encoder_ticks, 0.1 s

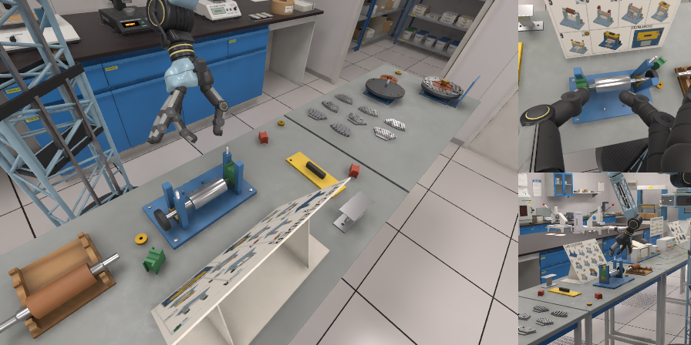R joints -15 66 -3 139 39 -52 117, 489 -66 223, 42 -46 -78, -71 -70 4, 46, tips 0 -36 176, 30 124 158, 0 33 178, -30 124 157. Torso joints 915. Camera 700 -562 626, -8 70 -71, 97 21 9
1878,2803,2010,3626,2496,1453,3375,46,0,-36,176,30,124,158,0,33,178,-30,124,157,915

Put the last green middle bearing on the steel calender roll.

1941,2753,1991,3642,2499,1517,3377,46,0,-36,176,30,125,157,0,33,178,-30,124,157,914
